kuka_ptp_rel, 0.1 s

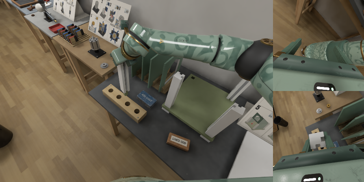R joints 83 15 -88 89 -149 72 29, 562 46 1106, 54 35 -77, 55 -84 1, 36. L joints -44 34 0 76 -58 51 -120, 110 351 746, 54 -58 -62, -41 -82 41, 110. Torso joints 446. Base. Head -2 52. Camera 109 -3 1476, 61 -3 -79, -4 -100 0

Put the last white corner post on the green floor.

R: PTP_REL {A1 0.15, A2 3.33, A3 -0.73, A4 5.48, A5 -3.13, A6 3.02, A7 3.79}
R: GRIP(25.6)
